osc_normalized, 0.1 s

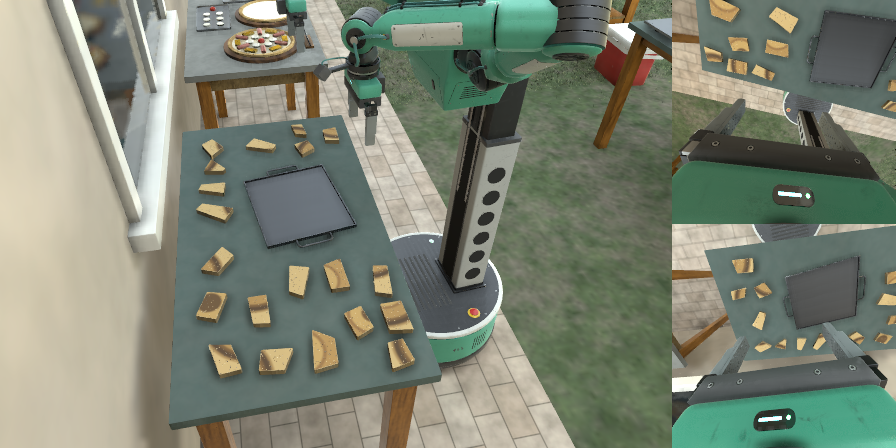R 488 -114 440, 0 0 -100, 0 100 0, 110. L 443 353 431, 0 0 -100, 0 -100 0, 110. Base. Camera 754 1293 1039, -19 -71 -67, -96 27 -1

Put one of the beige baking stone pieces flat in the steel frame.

[0.003, 0.011, 0.000, 0.000, 0.000, 0.000, -1.00, 0.003, 0.011, -0.004, 0.000, 0.000, 0.000, -1.00, 0.084, 0.146, -0.024]
